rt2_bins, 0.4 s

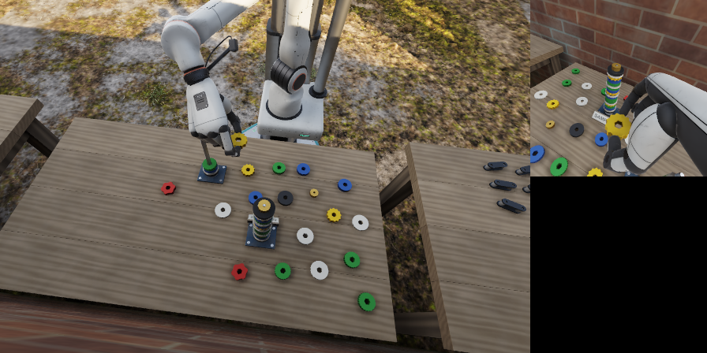R 484 -128 263, -5 42 -91, 99 15 2, 28, tips 23 33 157, 23 100 159, 9 64 89, -14 60 79, -31 59 72. Base. Camera 922 -24 853, -49 -2 -87, -11 99 4

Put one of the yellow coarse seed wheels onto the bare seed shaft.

0 114 63 156 127 128 123 232 128 128 128 128 128 128 128 128 128 128 128 128 128 128 128 128 128 128
